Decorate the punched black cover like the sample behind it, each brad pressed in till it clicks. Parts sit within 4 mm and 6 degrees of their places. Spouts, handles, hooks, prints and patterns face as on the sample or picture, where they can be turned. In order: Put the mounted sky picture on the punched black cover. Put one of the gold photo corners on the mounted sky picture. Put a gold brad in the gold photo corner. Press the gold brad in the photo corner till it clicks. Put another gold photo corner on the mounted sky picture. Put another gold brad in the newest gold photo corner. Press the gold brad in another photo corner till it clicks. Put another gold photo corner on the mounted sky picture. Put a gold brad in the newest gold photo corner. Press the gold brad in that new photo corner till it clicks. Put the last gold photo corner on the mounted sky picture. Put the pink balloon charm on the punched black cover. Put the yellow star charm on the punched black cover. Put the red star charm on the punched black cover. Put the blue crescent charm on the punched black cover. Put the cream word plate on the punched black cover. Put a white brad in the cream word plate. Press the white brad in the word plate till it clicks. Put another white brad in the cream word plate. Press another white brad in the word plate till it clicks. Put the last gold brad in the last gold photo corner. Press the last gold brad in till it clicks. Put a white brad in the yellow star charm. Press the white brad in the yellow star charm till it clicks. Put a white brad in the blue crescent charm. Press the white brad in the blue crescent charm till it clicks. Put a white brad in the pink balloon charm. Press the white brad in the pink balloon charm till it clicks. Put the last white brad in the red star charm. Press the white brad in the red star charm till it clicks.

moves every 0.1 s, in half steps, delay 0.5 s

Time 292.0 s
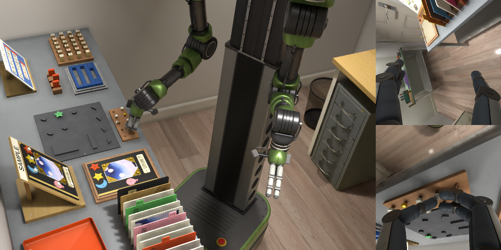C543 R461856625470595500506502400002t500490629i512510631m488507630e531782672 L582800495484565426514576564126t500575645i512426647m488426647e605784603

R526484428500472500500
R536492399500460500500
R541496381500450500500
R545498370500442500500
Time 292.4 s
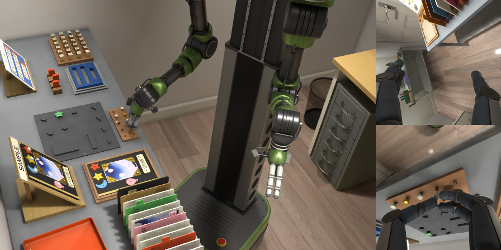C543 R461853624470595500506502400002t500490629i512510631m488507630e532782673 L582800495484565426514576564126t500575645i512426647m488426647e605784603

R546500368499438498500
R547500367497436499500
R547500367497436499500
R547498367497438499500t500502499
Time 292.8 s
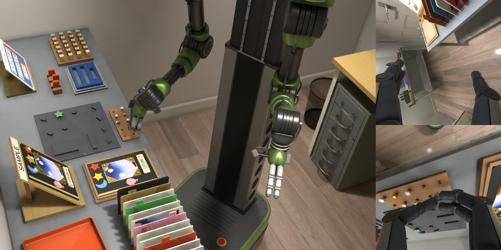C543 R464849615470595496519502402001t500490628i512510631m488507630e527783673 L582800495484565426514576564126t500575645i512426647m488426647e605784603

R545498370499442498500t500503499m500499500
R540504384500452500500i500497499
R535510401500462500500t500502499
R524518433500474500500i500497499
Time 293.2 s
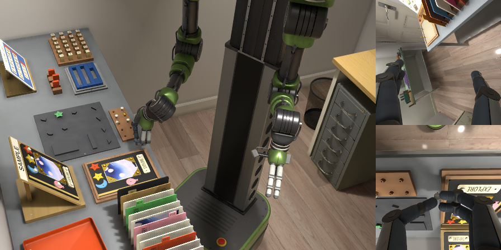C543 R471849593473595487550502413001t500490628i512510631m488507630e518785668 L582800495484565426514576564126t500575645i512426647m488426647e605784603

R514524464
R506520488497492499500m500501500
hold
hold
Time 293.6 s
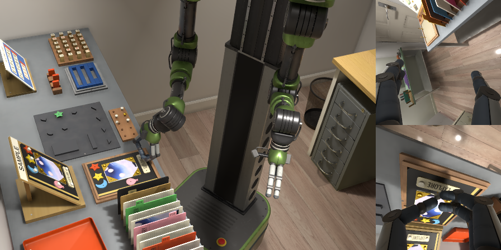C543 R479850572479595479575502434001t500490629i512511631m488506630e514786657 L582800495484565426514576564126t500575645i512426647m488426647e605784603

R501500502
hold
hold
hold
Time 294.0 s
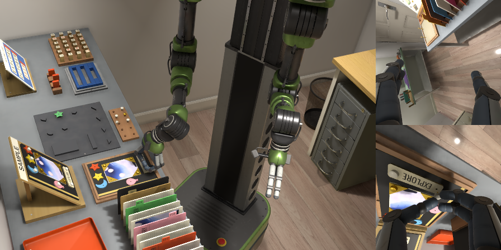C543 R482853563481595477582502443001t500490629i512511631m488506630e513787651 L582800495484565426514576564126t500575645i512426647m488426647e605784603

hold
hold
R497498504
R496500506
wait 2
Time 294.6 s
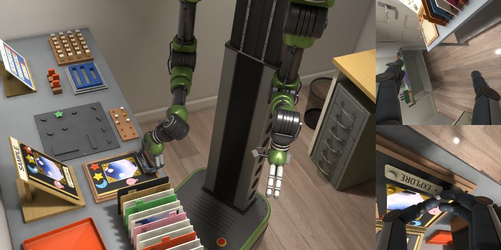C543 R482854563482595476583502444001t500490629i512511631m488507630e513787651 L582800495484565426514576564126t500575645i512426647m488426647e605784603

hold
hold
hold
hold
hold
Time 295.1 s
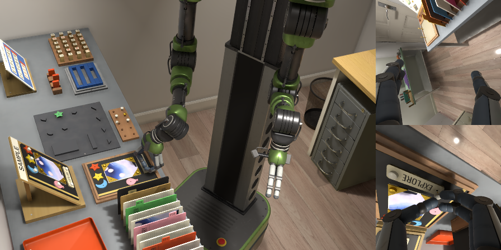C543 R481854563482595476583501444001t500490629i512511631m488507630e513787652 L582800495484565426514576564126t500575645i512426647m488426647e605784603

R502498504
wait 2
R504500503
R501504502
R500506500
R499508498
R500508500
R501508502
R501508502
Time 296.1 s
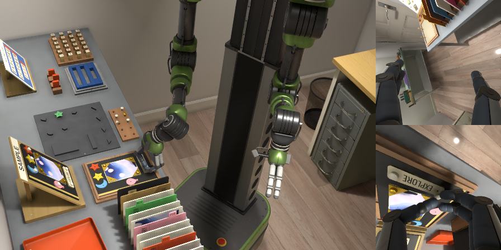C543 R482854563482595475583502444001t500490629i512511631m488507630e513787652 L582800495484565426514576564126t500575645i512426647m488426647e605784603

hold
hold
R501500502
hold
